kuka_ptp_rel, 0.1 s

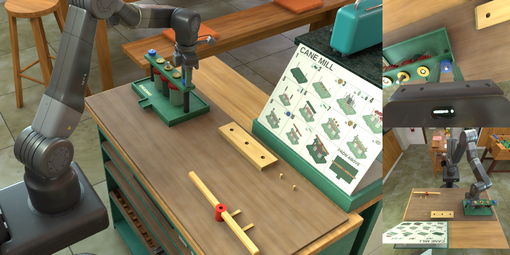R joints -21 41 69 0 69 -147, 612 144 171, 0 0 -100, -20 -98 0, 27. Torso joints 472. Base. Camera -90 -961 1019, 43 65 -63, 84 -54 1

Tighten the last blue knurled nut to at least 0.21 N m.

PTP_REL {A1 -0.02, A2 -0.01, A3 -0.01, A4 0.02, A5 0.04, A6 5.72}
GRIP(0.0)
